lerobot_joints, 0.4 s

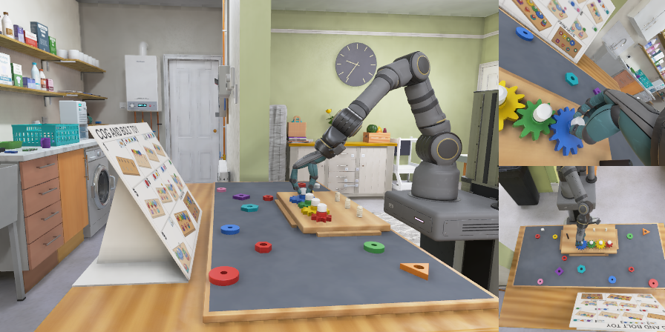R joints 6 19 29 110 119 -41 -91, 514 98 66, 1 0 -100, 90 -43 1, 10, tips 13 28 104, 19 49 105, 2 51 105. Torso joints 533. Base. Camera 754 986 265, -10 -98 -14, -100 10 1
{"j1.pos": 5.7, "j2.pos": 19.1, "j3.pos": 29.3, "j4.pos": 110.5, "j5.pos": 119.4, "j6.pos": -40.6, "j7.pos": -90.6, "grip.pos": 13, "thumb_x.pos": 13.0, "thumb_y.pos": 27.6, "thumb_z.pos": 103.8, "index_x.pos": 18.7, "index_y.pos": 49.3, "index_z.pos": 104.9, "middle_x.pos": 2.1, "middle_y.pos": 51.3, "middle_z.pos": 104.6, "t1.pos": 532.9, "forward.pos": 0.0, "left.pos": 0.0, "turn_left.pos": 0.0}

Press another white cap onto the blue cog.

{"j1.pos": 6.1, "j2.pos": 18.9, "j3.pos": 29.6, "j4.pos": 110.3, "j5.pos": 120.3, "j6.pos": -40.8, "j7.pos": -91.6, "grip.pos": 17, "thumb_x.pos": 12.9, "thumb_y.pos": 25.2, "thumb_z.pos": 104.0, "index_x.pos": 19.2, "index_y.pos": 52.0, "index_z.pos": 105.2, "middle_x.pos": 2.1, "middle_y.pos": 53.6, "middle_z.pos": 104.7, "t1.pos": 532.5, "forward.pos": 0.0, "left.pos": 0.0, "turn_left.pos": 0.0}
